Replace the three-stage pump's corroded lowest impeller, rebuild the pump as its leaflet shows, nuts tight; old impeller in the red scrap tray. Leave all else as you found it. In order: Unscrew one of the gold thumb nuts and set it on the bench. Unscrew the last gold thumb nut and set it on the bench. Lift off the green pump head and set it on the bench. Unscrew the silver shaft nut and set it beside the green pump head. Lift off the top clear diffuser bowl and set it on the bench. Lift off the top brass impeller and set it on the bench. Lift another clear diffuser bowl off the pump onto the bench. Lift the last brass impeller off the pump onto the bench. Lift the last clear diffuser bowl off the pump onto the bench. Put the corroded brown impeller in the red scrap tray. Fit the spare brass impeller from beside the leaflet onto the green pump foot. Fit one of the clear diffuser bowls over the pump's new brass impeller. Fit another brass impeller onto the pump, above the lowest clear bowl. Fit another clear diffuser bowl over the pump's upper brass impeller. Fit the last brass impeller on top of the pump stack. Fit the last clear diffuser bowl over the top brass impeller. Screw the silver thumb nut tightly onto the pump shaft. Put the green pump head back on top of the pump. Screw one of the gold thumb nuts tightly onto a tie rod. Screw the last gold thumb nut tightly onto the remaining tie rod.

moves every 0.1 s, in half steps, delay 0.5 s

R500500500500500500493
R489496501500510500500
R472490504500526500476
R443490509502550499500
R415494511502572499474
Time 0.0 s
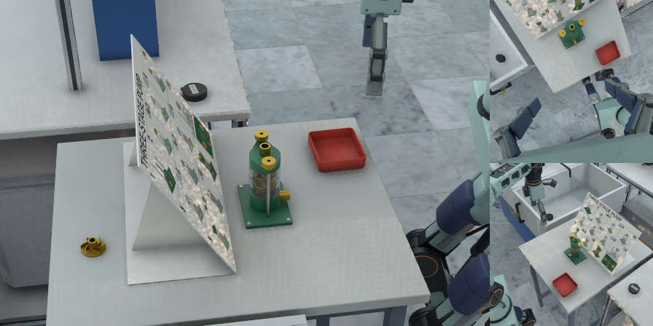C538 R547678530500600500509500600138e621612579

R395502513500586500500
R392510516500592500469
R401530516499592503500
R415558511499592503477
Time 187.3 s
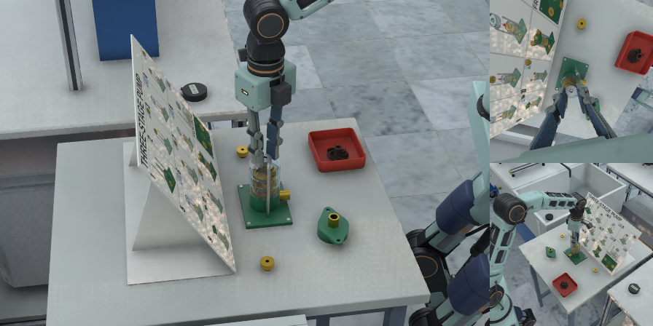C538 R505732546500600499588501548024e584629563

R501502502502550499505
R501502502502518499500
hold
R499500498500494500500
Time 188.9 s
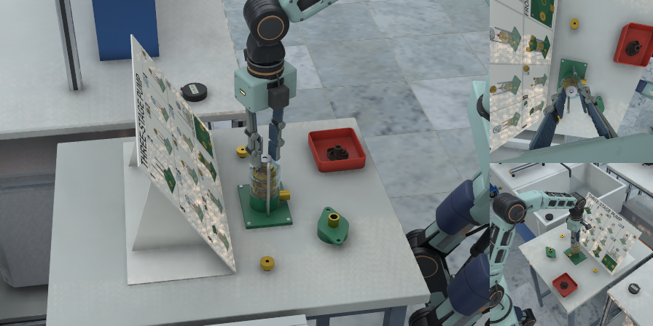C538 R504733546500600500571500570030e583629565

R500502500499390498500
R501500502499392498500
R500500500500390500500
R500500500498390501500
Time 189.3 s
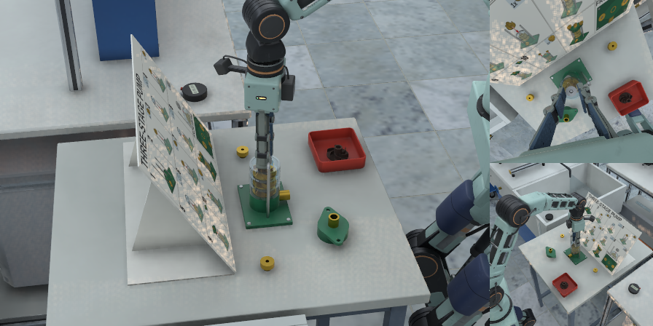C538 R504733546500600500496500600030e582628570

R500500500500392500500
R500500500500392500500
R500500500499392498500
R500500500499392498500
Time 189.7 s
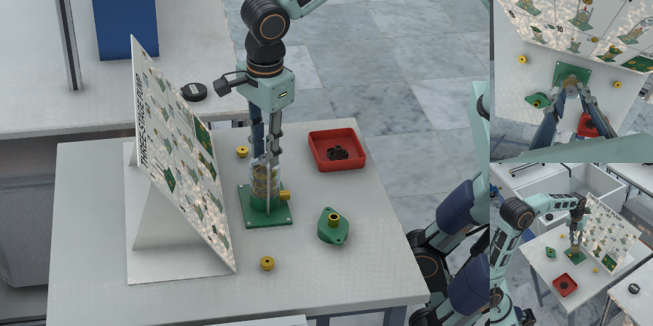C538 R504733547500600500423500564030e580629575

R500500500500392500500
R500500500500392500500
R500500500499390498500
R500500500497394499500
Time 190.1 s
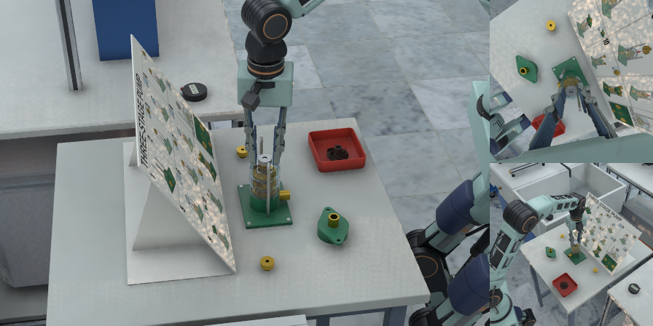C538 R505733547500600500401500487030e578629581

R500500500498402501500
R500498500500416500500
R500500500500448500500
hold
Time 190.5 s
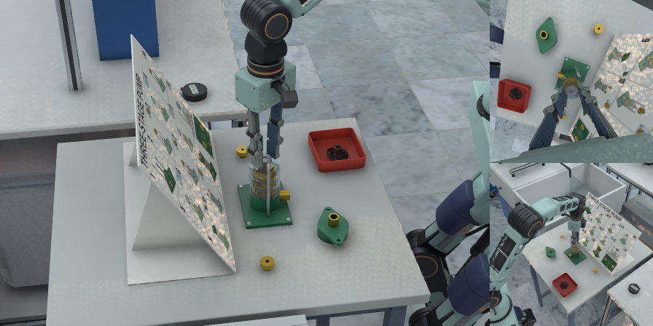C538 R504733547500600501442501418030e576631586

hold
R502500499500502500484
hold
R500500500500500500500
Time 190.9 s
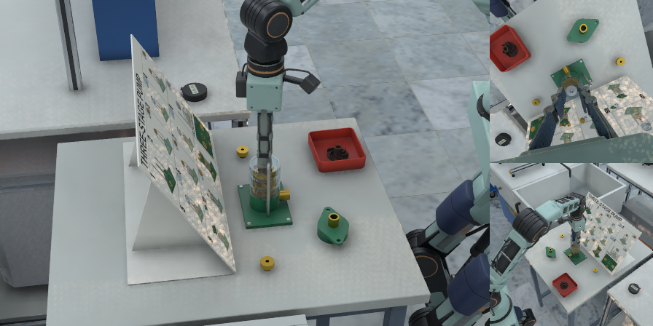C538 R504733547500600500499500400030e575632590

hold
hold
hold
hold
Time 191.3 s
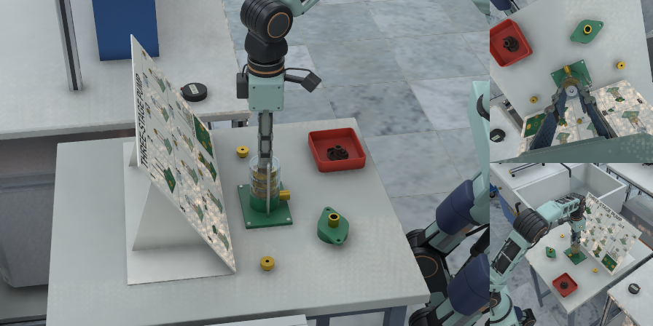C538 R505733546500600500499500400025e575632590

hold
R500500500500538500500
R500500500500580500500
R500502500500598500500
R500502500500606500500
R500502500502608499500
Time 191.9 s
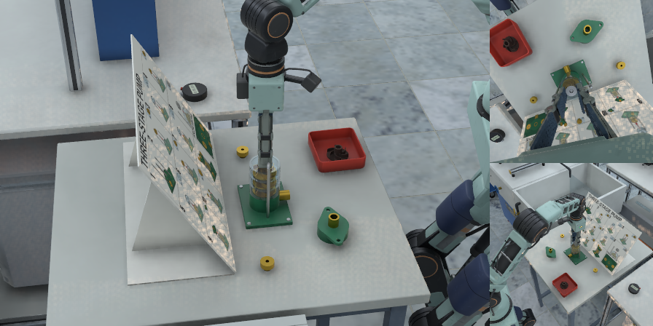C538 R505733546500600500499500400025e575632590

R500502500502610499500
R500502500502610499500
R500502500502606499500
R500502500502608499500
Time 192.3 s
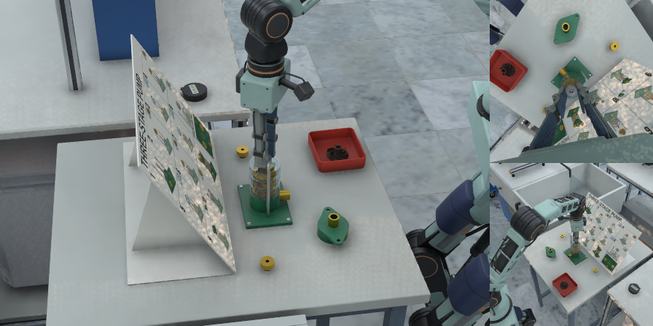C538 R505733546500600500444500417025e577630586

R500502500502608499500
R500502500502610499500
R501502502502608499500
R501502502500608500500
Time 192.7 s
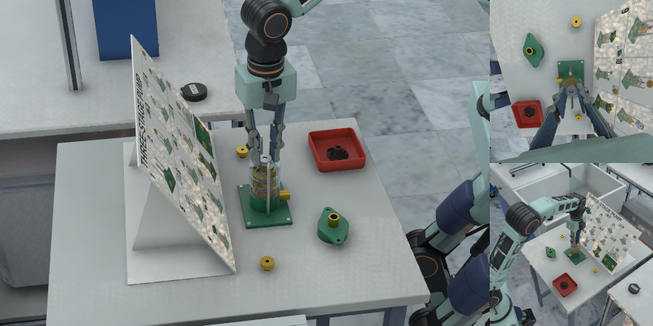C538 R504733546500600500401500486025e579629580

R501502502500608500500
R500502500502608499500
R500502500502608499500
R500502500502608499500
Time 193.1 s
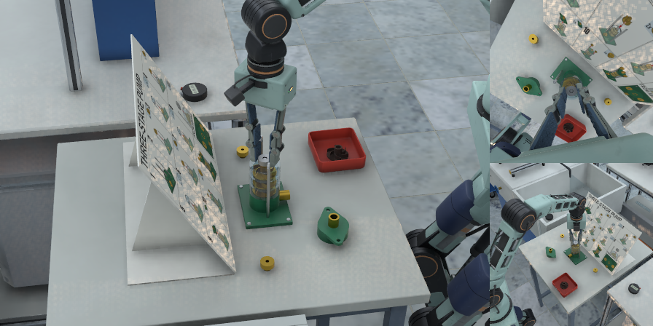C538 R504733546500600500422500563025e580628575

R500502500502610499500
R500502500502608499500e508502468
R500502500503610501500
R500502500503610501500
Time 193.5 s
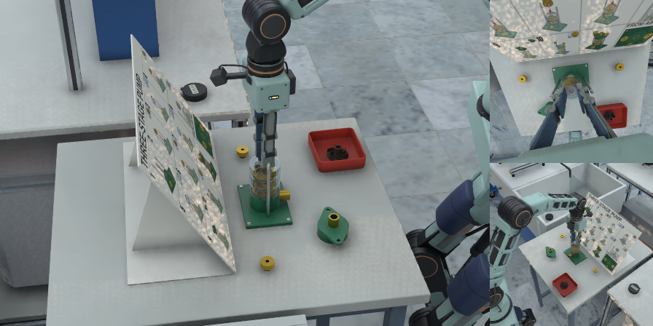C538 R504733546500600500493500600025e582628571

R500502500502610499500
R500502500502608499500
R500502500502608499500
R500502500502598499500
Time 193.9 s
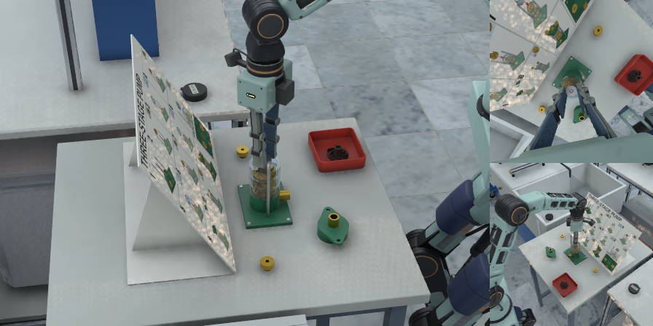C538 R504733546500600499569501572025e584628565

R500502500502586499510
R500502500501550497505
hold
R498500501500502500500
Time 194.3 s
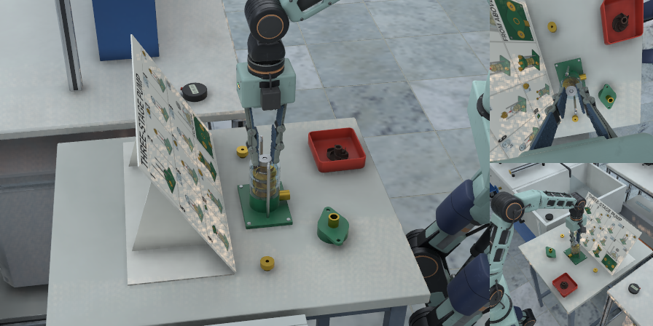C538 R504733546499600500600501498025e585629559

R498500501501494502500
R500500500500460500500
R502500499500424500500
R500500500498402501500
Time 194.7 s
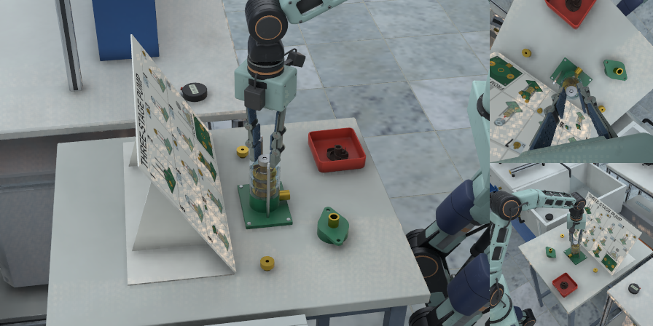C538 R505733546500600500586500450030e585630557

R500500500497394499500
R498498501500392500500
R500498500500392500500
R502500499500390500500
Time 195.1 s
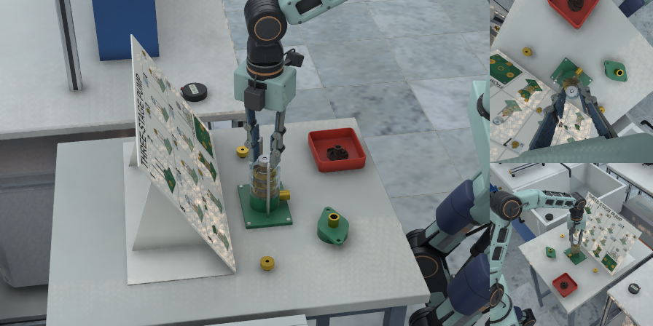C538 R504733546500600500595500468030e585630558

R500500500499390498500
R500500500499392498500
R500500500500392500500
R500500500498392501500
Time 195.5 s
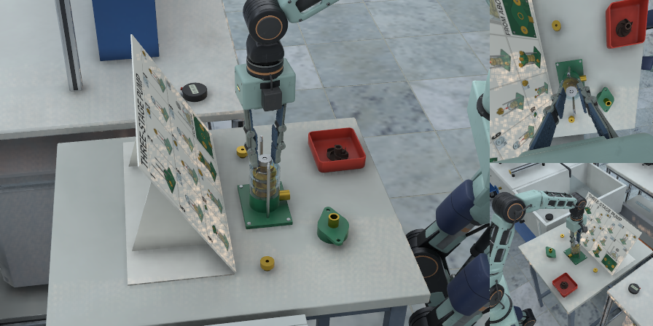C538 R504733546500600500589500545030e584629564

R500500500497392499500
R501500502499392498500
R500500500500392500500
R500500500500392500500
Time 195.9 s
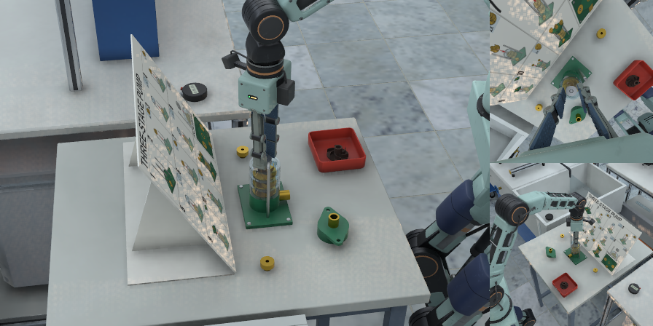C538 R504733546500600500526500596030e582628569

R500500500500392500500
R500500500500390500500
R500500500499392498500
R500500500499392498500
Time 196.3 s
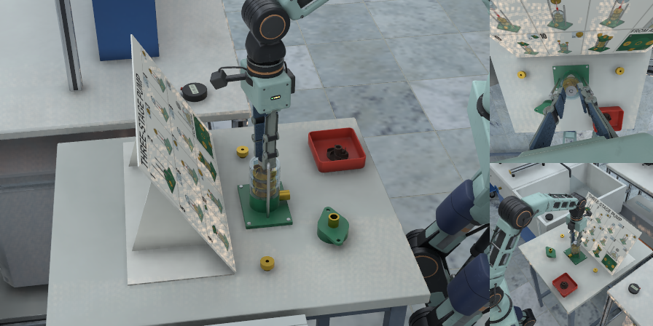C538 R505733546500600500447500585030e581628574

R500500500500392500500
R500500500498392501500
R500500500498392501500
R500500500500390500500
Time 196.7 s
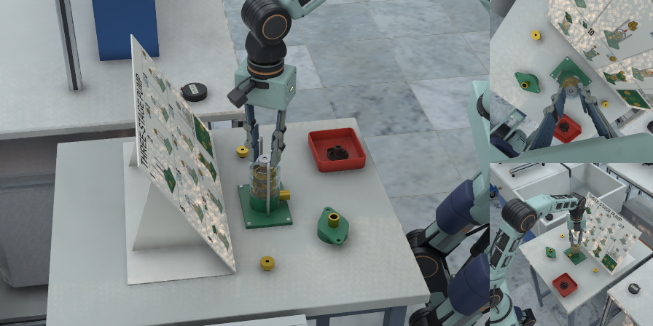C538 R505733546500600500402500518030e579629579

R502500499500392500500
R500500500499400498500
R498500501499414498500e493508513
R498500501500450500500
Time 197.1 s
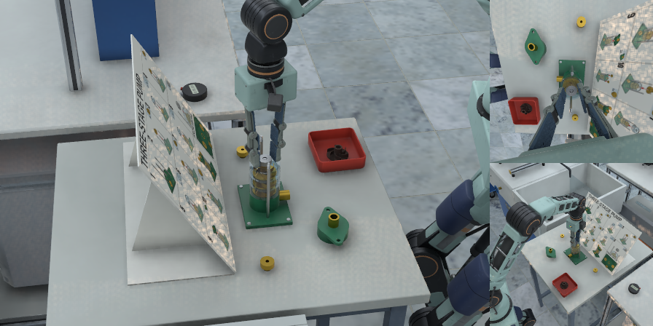C538 R504733546500600500420500441030e577630585

R502500499500484500500
hold
R500500500500502500484
hold
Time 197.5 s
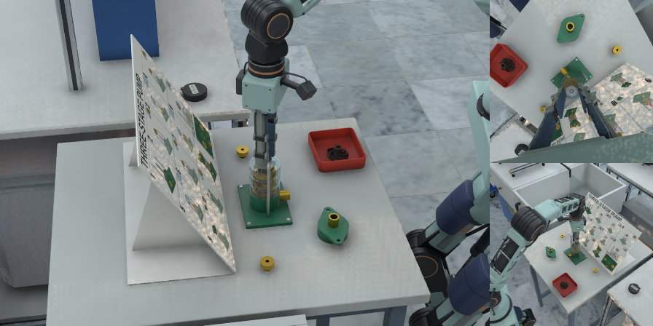C538 R504733547500600500485500401030e575632589

R500502500500500500500
hold
hold
hold
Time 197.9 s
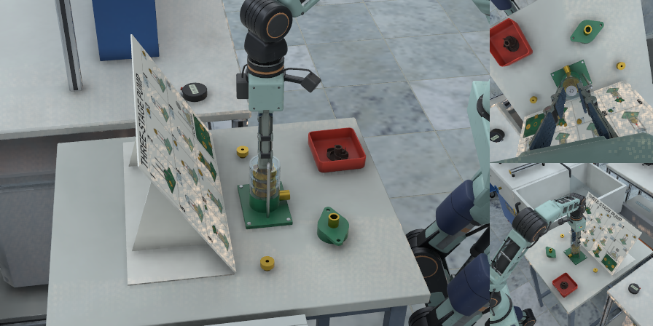C538 R505733547500600500500500400030e575632589

hold
hold
R500502500500546500500
R500502500500590500500
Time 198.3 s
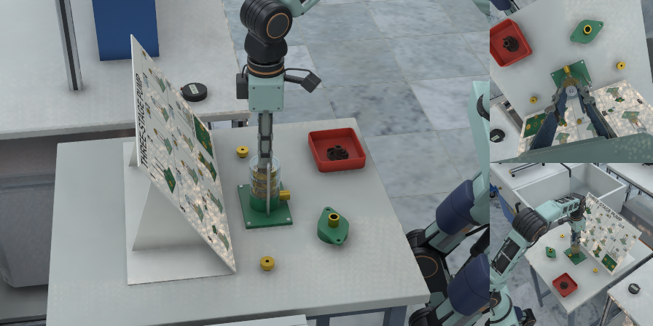C538 R505733546500600500500500400025e575632589

R500502500500604500500
R500502500500608500500
R500502500502608499500
R500502500502606499500
R500502500502608499500
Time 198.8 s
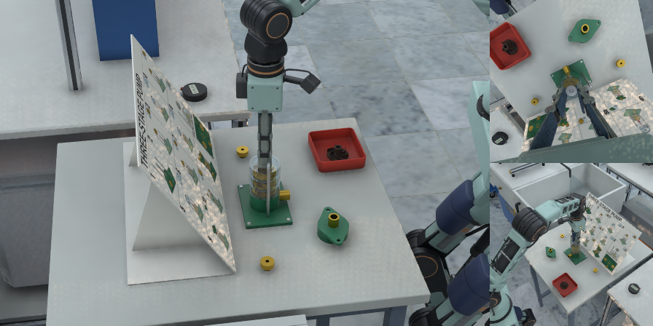C538 R504733546500600500476500403025e576631587

R500502500502608499500
R500502500502606499500
R500502500502606499500
R500502500502606499500
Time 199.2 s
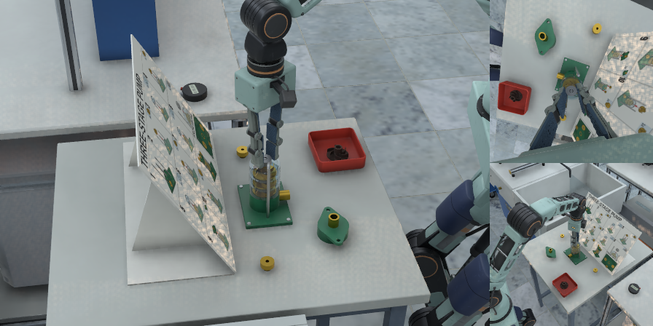C538 R504733546500600500413500450025e578629582

R500502500502606499500
R500502500502608499500
R500502500502604499500
R500502500500582500500
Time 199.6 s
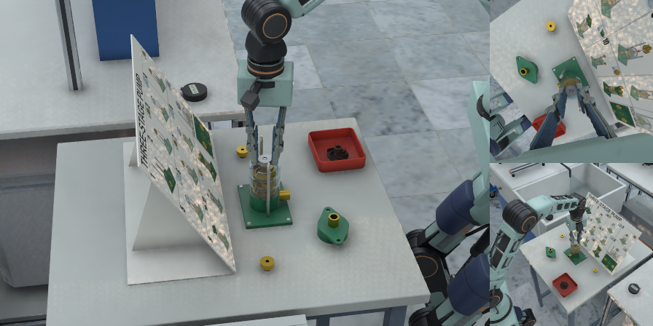C538 R504733546500600500404500529025e580629577

R500502500500556500500
R500502500500546500500
R500502500500544500500
R500502500502544499500
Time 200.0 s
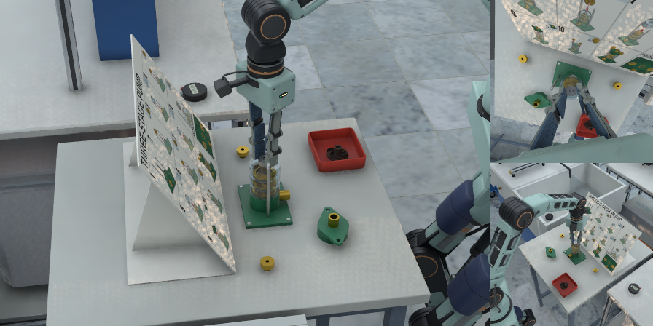C538 R504733546500600500455500589025e581629572

R500502500502544499500
R500502500503544501500
R500502500503544501500
R500502500500544500500
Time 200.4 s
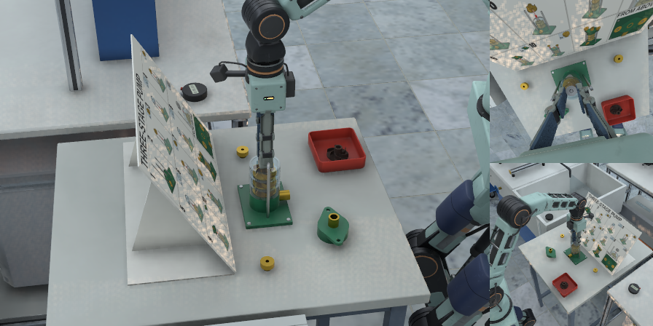C538 R504733546500600500498500600025e582628570

R500502500500544500500
R500502500502544499500
R500502500502544499500
R500502500500532500500
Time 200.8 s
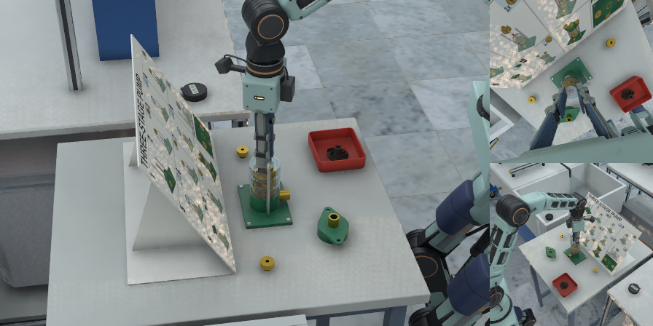C538 R504733546500600500531500595025e583629568

R500502500500520500500
R500502500500516500500
R500502500500516500500
R500502500500516500500
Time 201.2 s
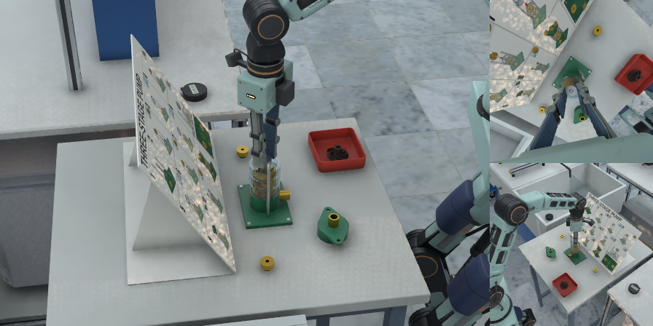C538 R504733546500600500561500580025e583629566

R500502500500516500500
R500502500502516499500
R500502500502516499500
R500502500500516500500
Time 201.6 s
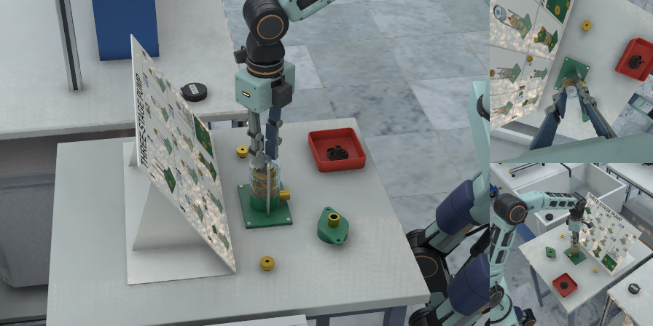C538 R504733546500600500572500569025e583629565

R500502500500516500500
R499502503500516500500
R499502503500518500500
R500502500500530500500
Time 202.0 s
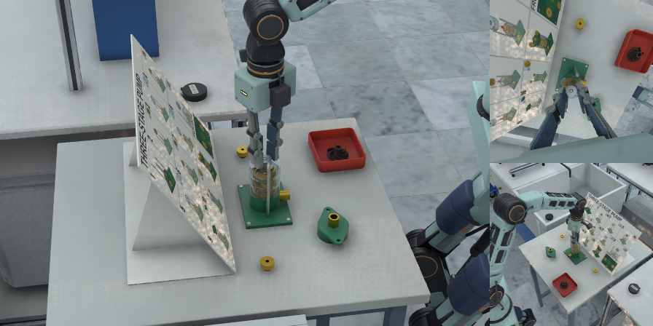C538 R504733546500600500580500560024e583629564

R500502500500538500500
R500500500500486500500
hold
hold
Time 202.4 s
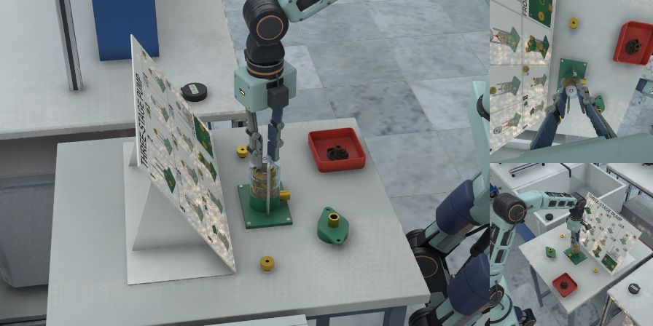C538 R504733546500600500586500551024e584629564

hold
hold
R500500500500498500510
R500498500500498500508
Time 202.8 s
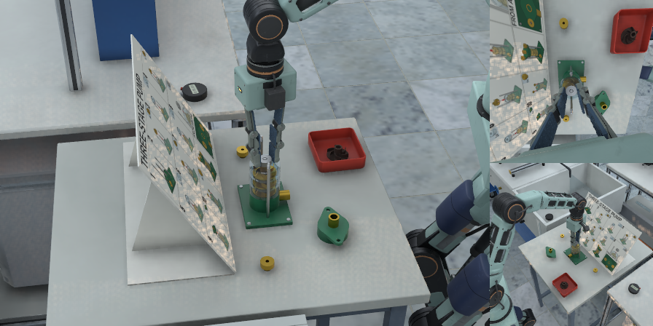C538 R504733546500600500588500548024e584629564

R500482500500500500500
R505464497500504500500
R529454482500510500500
R554456465500516500500
R577470453502518499500
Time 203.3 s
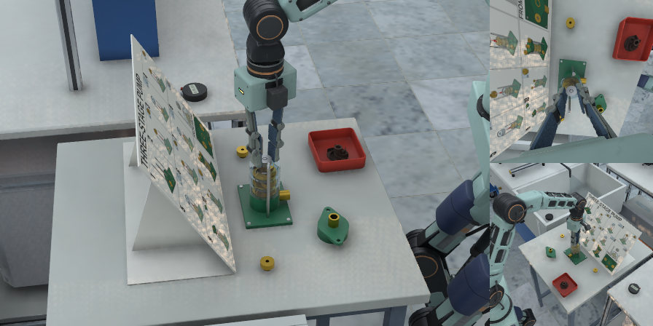C538 R504733546500600500587500549028e584629564

R587488447502520499500
R589512446500520500500
R582534450500520500503
R563560460502520499500
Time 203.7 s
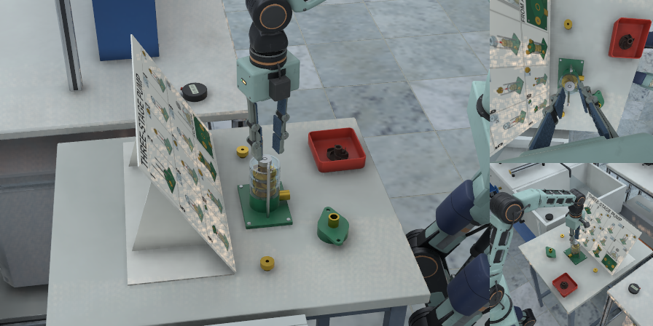C538 R509725544500600499590500544032e591624564

R545578470501520497500
R528578484499518498500
R512564493498512501500
R503544498498508501500
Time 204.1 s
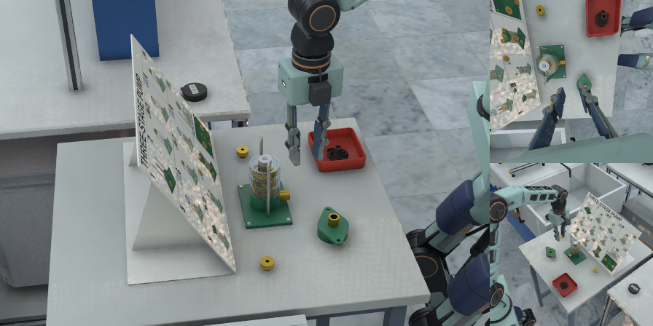C538 R527725532499600500595501530033e603619564

R500528500
R499512503
hold
hold
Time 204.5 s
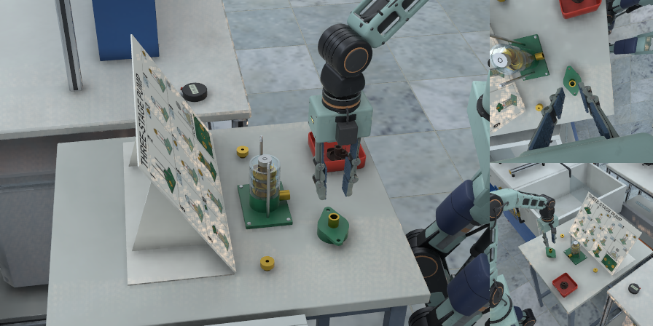C538 R536741527500600501599500517035e601621559

hold
R500512500502500499500
R500526500
R499536498
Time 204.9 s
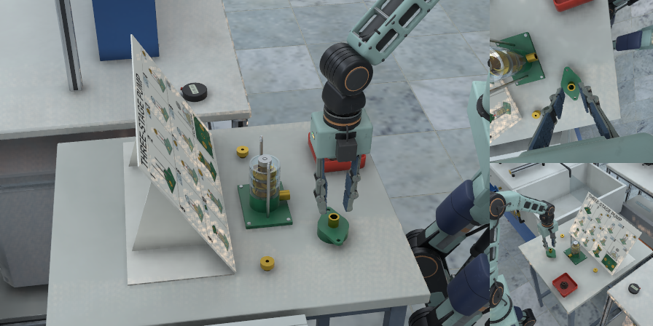C538 R536746527500600500599500514035e599622558

R500534500500502500500
R500526500
R499514498
hold
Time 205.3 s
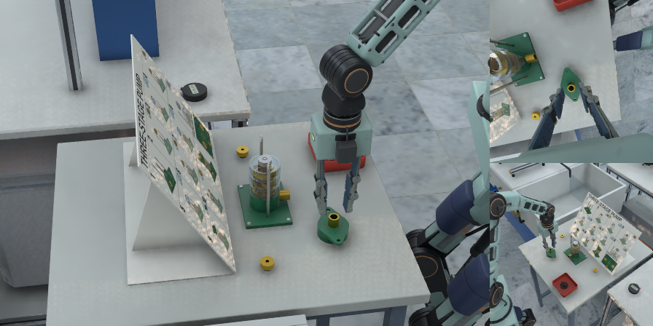C538 R536749527500600501599500514035e598624556

R500502500
R500500500500500500473
hold
R500500500
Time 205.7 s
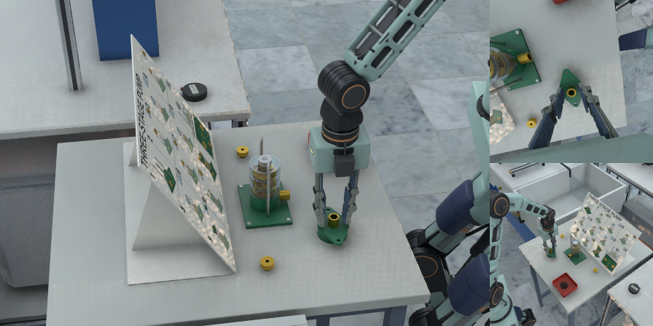C538 R536754527500600501599500513035e595626554

hold
hold
hold
hold
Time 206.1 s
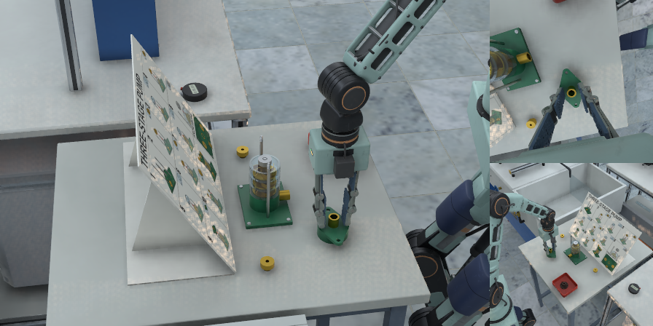C538 R536754527500600501599500513025e595626554

hold
R500482500
R500460500
R498430501
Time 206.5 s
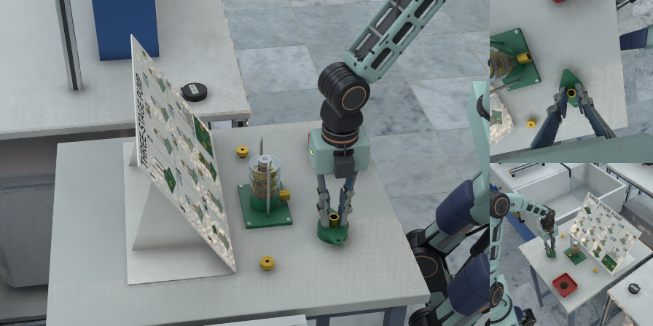C538 R536754527500600501599500513019e595626554

R495406503
R488394507
R481396511
R465402519
R450410530
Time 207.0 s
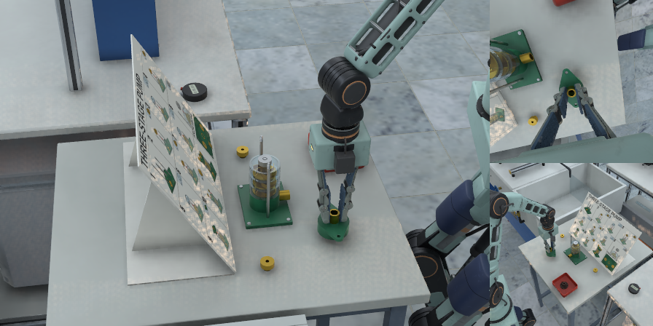C538 R536748527500600501599500513019e599623557

R433436540
R420466549
R411494554
R413512553
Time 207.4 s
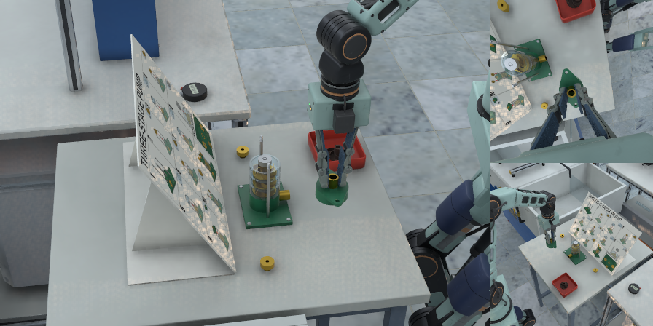C538 R533726528500600500599500513019e605619564

R432528542498500501500
R456538527
R479534512
R493524504
